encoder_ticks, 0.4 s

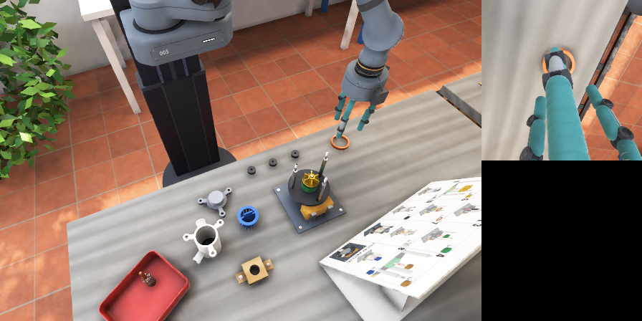R joints -54 12 57 87 -12 43 62, 466 408 926, 0 -2 -100, -50 -87 2, 69. Torso joints 884. Base. Camera 894 -88 1581, -55 20 -81, 39 92 -4
1430,2187,2695,3039,1911,2534,2750,69,884,0,0,2048

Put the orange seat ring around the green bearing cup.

1427,2188,2756,3026,1931,2470,2767,69,884,0,0,2048
